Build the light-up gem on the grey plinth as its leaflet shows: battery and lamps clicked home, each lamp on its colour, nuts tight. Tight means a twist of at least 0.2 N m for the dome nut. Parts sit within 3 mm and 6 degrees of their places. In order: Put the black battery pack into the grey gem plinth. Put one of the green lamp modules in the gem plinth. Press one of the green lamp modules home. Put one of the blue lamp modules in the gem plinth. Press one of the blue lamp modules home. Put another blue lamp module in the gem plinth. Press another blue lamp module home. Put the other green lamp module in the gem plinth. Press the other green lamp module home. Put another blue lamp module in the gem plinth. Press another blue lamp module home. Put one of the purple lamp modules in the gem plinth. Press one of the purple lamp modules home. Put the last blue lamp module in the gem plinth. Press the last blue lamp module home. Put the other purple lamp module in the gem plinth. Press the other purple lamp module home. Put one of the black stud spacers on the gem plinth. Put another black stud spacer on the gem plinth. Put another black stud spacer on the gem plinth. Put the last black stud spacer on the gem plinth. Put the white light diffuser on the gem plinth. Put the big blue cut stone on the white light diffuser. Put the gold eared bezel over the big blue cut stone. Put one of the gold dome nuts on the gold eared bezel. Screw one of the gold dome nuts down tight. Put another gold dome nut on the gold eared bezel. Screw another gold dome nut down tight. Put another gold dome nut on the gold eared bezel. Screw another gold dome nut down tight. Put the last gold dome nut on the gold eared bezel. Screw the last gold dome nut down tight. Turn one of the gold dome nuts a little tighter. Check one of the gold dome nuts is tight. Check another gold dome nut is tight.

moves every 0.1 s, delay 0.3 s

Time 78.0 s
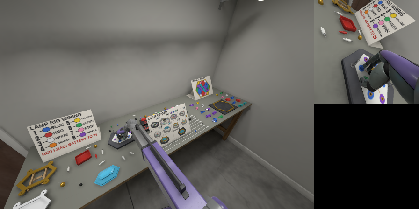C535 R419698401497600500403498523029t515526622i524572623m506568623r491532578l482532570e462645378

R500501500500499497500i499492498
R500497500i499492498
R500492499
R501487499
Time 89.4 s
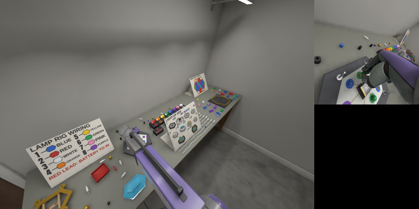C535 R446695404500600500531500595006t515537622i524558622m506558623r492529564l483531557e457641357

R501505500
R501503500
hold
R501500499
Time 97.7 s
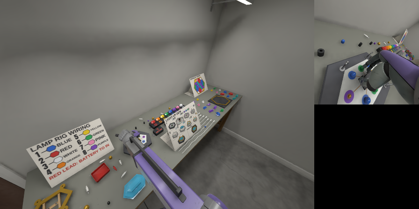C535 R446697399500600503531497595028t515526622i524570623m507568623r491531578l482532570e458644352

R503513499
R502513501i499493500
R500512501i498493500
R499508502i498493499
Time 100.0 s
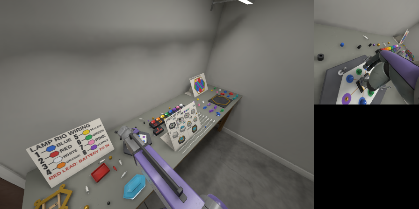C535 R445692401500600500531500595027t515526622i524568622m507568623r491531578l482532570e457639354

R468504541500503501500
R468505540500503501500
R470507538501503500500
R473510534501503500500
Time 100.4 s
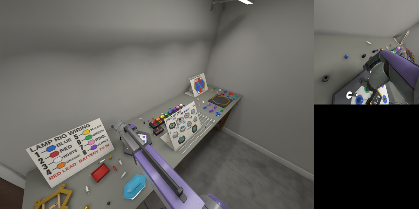C535 R434692415500600499535501594027t515526622i524568622m507568623r491531578l482532570e446639367

R482511523
R490511513
R497507504
hold
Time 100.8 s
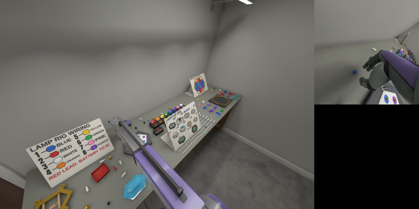C535 R422696429501600499538501592027t515526622i524568622m507568623r491531578l482532570e433642382

hold
hold
hold
hold
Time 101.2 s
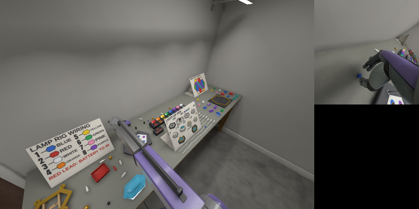C535 R421699431500600500538500592027t515526622i524568622m507568623r491531578l482532570e430645385

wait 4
R501498499
hold
hold
hold
R501503499
R501508500
R501514500
R501516500
R501514499
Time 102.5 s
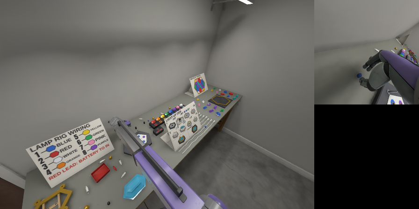C535 R421699431500600500538500592027t515526622i524568622m507568623r491531578l482532570e430645385

R501510499
R501506499
hold
hold
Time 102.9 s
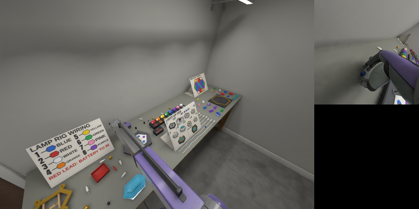C535 R421705431500600500538500592027t515526622i524568622m507568623r491531578l482532570e430650385

hold
Rt500503499i500501500m500499500
Rt500506499i500498500m500495500
Rt500506500
Rm500495500
Rt500503500i500498500m500495500
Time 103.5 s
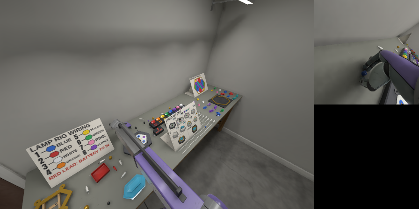C535 R421707431500600500538500592026t515527622i524568622m507568623r491531578l482532570e430652385

Rt500504500i500498500m500495500
Rt500504500m500495500
Rt500504500i500498500
Rt500499500i500498500m499500500
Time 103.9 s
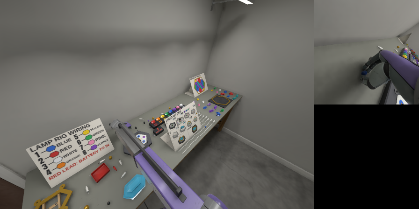C535 R421707431500600500538500592015t515533622i524566623m507561623r491531578l482532570e430652385

hold
Ri500498500
Ri500498500
Ri500497500m501500500
hold
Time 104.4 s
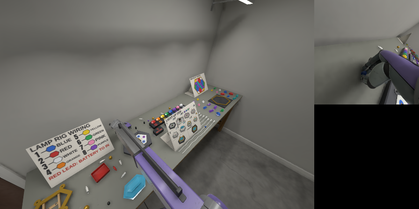C535 R421707431500600500538500592012t515534622i524563623m506559623r491531578l482532570e430652385

Ri500498500
Ri500497499
Rt500505499i500499500m500497499r500500499l501500500
Rt501510497i499497499m499495498r500499496l501499497
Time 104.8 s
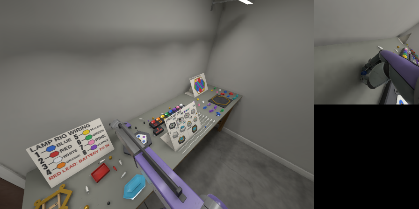C535 R421707431500600500538500592011t515534622i524560622m507559623r491531578l482532570e430652385

R502497499t501511496i499497499m499494498l502499496
R502491499500501501500i499496499r500499496
R504485497500503501500i499495499r500499496l502500496
R510480489500508500500i499494498r500499496l501499496
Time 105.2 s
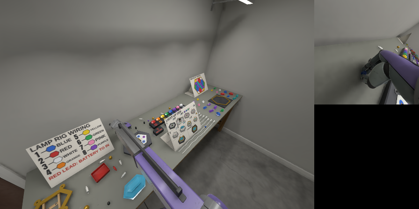C535 R421707431500600500538500592008t515535622i524559622m506558623r491531578l482532570e430652385

R516479480500514500500r500499496l501499496
R521480474500519500500r500499496l501499496
R523484473500521500500t500509497m500496498r500499496l501500496
R524487473500522499500r500499496
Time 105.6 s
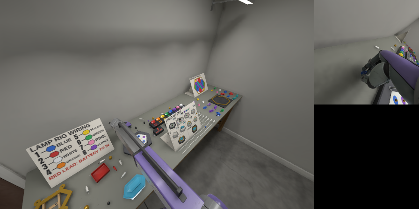C535 R423701429500600500545500589006t515537621i523559622m506557622r492530572l483531563e430648384

R524488474500522499500r500499496l500500498
R524489477499522500500r500500496l500501498
R525490479499522500500
R525491484499522500500
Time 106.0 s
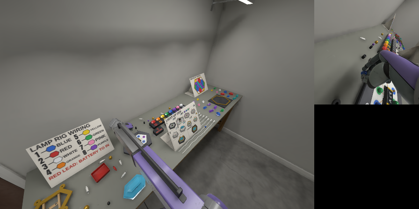C535 R431696419499600500567500574006t515537621i523559622m506557622r492528568l484530559e432643378

R525492487500522499500r500500497
R525494492499522499500
R525496496499522499500
R525499500499522500500
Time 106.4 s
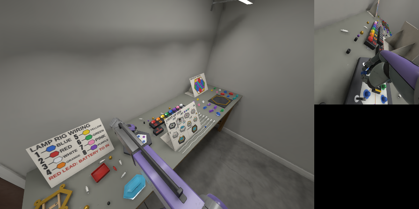C535 R440692412499600500586501552006t515537621i523559622m506557622r492529566l483531557e435639375

R525502502500521500500
R519506503500516500500
R513509502500510499500
R507507501499505500500
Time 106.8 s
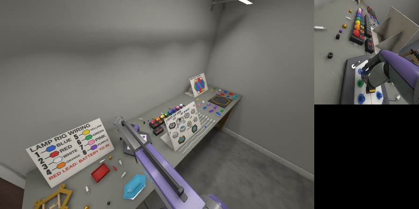C535 R449691410499600500597501525006t515537621i523559622m506557622r492528564l483531556e439638379

R503503500
R501499500500500500500
hold
hold
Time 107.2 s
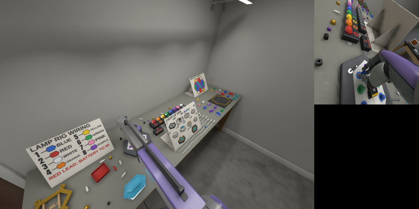C535 R454694411500600500599501512006t515537621i523559622m506557622r492528564l483531556e442641384

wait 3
R501503499
R501507499
R501509499
R501507499
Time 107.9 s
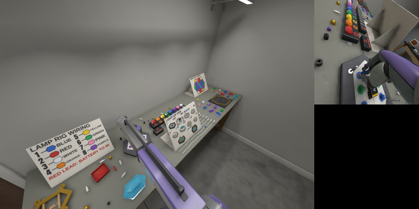C535 R454694411500600500599500513006t515537621i523559622m506557622r492528564l483531556e442641384

R502505499
R501504499
hold
hold
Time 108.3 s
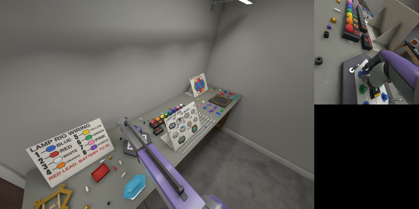C535 R454697411500600500599500513006t515537621i523559622m506557622r492528564l483531556e442644384

hold
R501500499t500514495i498491498m500493497r500501499
Rt501518493i498489497m500492496
R501502500i498488497m500491496
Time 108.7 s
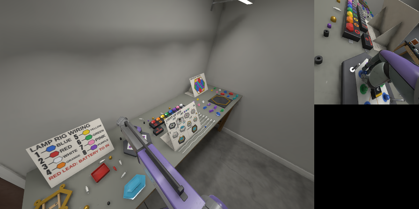C535 R454699411500600500599500513006t515537621i523559622m506557622r492528564l483531556e442645384

R501504500r500500498
R501505500
R501507499t502518492m499492496
hold
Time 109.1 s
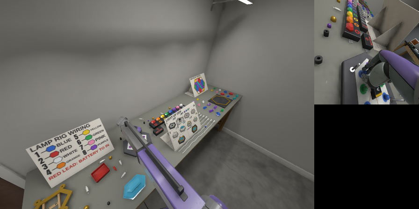C535 R454699411500600500599500513005t514538621i523558622m506557622r492529565l483531556e442645384

Rt503517493i498491497m499493497
R501502500
R501499499t503518492m500493497
R501498499
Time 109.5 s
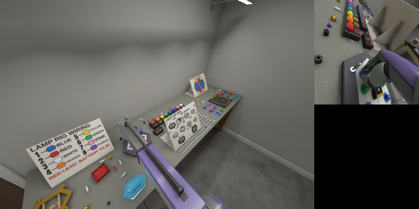C535 R454700412500600500599500513005t513537621i523557622m506556622r492529564l483531556e442646384

R501498499
hold
hold
R501498499500501500500t501509496i499495498m500496498r500500499
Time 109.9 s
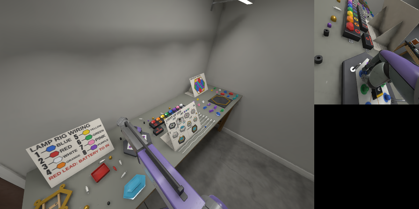C535 R454700411500600500599500513005t514537621i523557622m506556622r492529564l483531556e442646384

Rt500499500i500499500m500499500r500500501
Ri500501500m500501500r499500500
R501498499m500501500r500500499
R501492499t500500499i500501501m500501500r500500499
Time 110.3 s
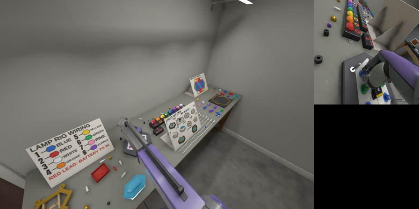C535 R454699411500600500599500513005t514537621i523557622m506556622r492529564l483531556e442645384

R500486499500499500500t500499500m500501500
R494483495t500495500i499505501m500505500r500500501l500500501
R488487492t501492501i500509501m500510500r500500503l500500502
R488497492r499501509l499500509
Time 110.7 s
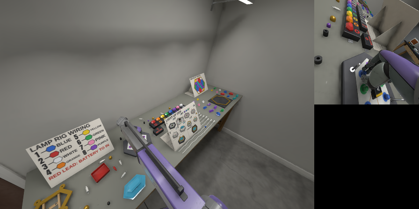C535 R454698411500600500599500512008t514535621i523559622m506558622r492529565l483531557e442645384

R493506495i501505500l499501510
R497511498r499501506l500500506
R498510499i500501499r500501503l500501502
R498511499i500501499r500501503l500501502
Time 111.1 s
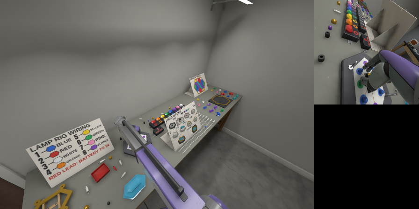C535 R450694409500600500599500513020t514530622i523565623m506565623r492529567l483531558e439641382

R498513499r500501503
R500512499l500501505
Ri500497499l500500504
R500509501i500496499
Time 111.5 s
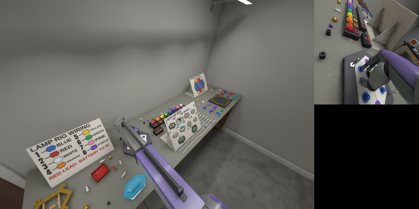C535 R449697409501600501599499513027t514527622i524570623m506568622r492530575l482532566e437644382

R498509502i500496500
R497508500i500495500
R496508498
R498509497i499493500
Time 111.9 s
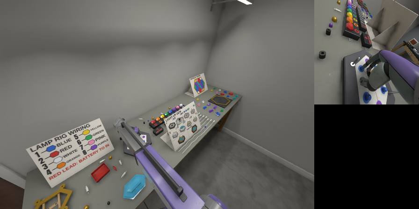C535 R449698409502600501599498513028t514527622i524571622m506568622r492531578l482532570e436645382

R500509497i499492500
R501509499i498491499
R500509501i498491499
R500505501i498491499
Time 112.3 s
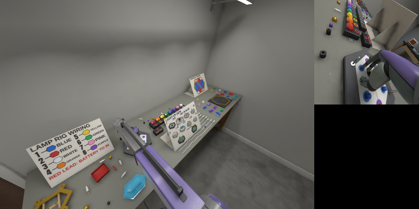C535 R448698409502600501599498512028t514527622i525573623m506568622r492531578l482532570e436645382

R501501500i498491499
R502498500i498490498
R502495500
R502490500
